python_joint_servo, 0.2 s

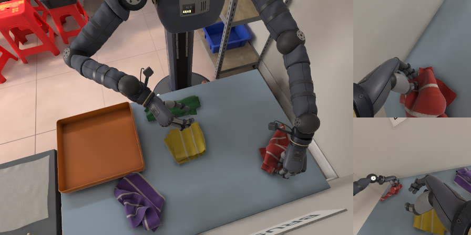R joints 21 59 -27 120 69 -35 64, 513 -151 207, 7 86 -50, 100 -8 0, 35, tips 15 22 125, 24 72 125, 6 72 125, -10 40 66, -21 39 60. L joints 67 16 -70 36 75 -40 -16, 758 158 23, 5 0 -100, -88 48 -5, 10, tips 15 -33 124, 24 -59 125, 6 -56 126, -10 -40 66, -21 -39 60. Torso joints 679. Base. Camera 829 -262 847, -44 10 -89, 28 96 -3
right.servo_j([0.365, 1.028, -0.479, 2.099, 1.209, -0.609, 1.119])
right.gripper.move(0.035)
right.move_thumb(0.015, 0.022, 0.125)
right.move_index(0.024, 0.072, 0.125)
right.move_middle(0.006, 0.072, 0.125)
right.move_ring(-0.010, 0.040, 0.066)
right.move_little(-0.021, 0.039, 0.060)
left.servo_j([1.164, 0.277, -1.218, 0.621, 1.309, -0.706, -0.273])
left.gripper.move(0.010)
left.move_thumb(0.015, -0.033, 0.124)
left.move_index(0.024, -0.059, 0.125)
left.move_middle(0.006, -0.056, 0.126)
left.move_ring(-0.010, -0.040, 0.066)
left.move_little(-0.021, -0.039, 0.060)
torso.move(0.679)
base.move(0.000, 0.000, 0.000)

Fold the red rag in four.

right.gripper.move(0.034)
right.move_little(-0.021, 0.039, 0.059)
left.servo_j([1.159, 0.294, -1.222, 0.651, 1.298, -0.708, -0.253])
left.gripper.move(0.001)
left.move_thumb(0.015, -0.038, 0.124)
left.move_index(0.024, -0.054, 0.125)
left.move_middle(0.006, -0.051, 0.126)
left.move_little(-0.021, -0.039, 0.059)
